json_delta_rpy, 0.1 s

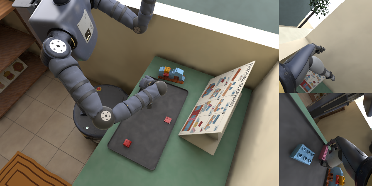R 433 -96 814, 17 45 -88, -93 36 1, 34, tips 15 18 124, 14 91 125, 6 43 72, -10 40 64, -21 39 58. L 599 9 1360, 30 -95 -1, -95 -30 5, 96, tips 15 12 123, 21 -106 124, 4 -106 125, -13 -107 122, -28 -104 102. Camera 520 -726 1785, -12 51 -85, 99 14 -5

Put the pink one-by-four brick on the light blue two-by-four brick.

{"right": {"position": {"x": 0.5, "y": 0.8, "z": 8.1}, "rotation": {"roll": -0.1, "pitch": -0.1, "yaw": -0.8}, "grip": 0.20, "thumb": {"thumb_x": 1.1, "thumb_y": 1.3, "thumb_z": -0.2}, "index": {"index_x": 0.8, "index_y": -1.5, "index_z": 0.3}, "middle": {"middle_x": 0.0, "middle_y": 0.0, "middle_z": -1.3}, "ring": {"ring_x": 0.0, "ring_y": 0.0, "ring_z": -1.3}}}
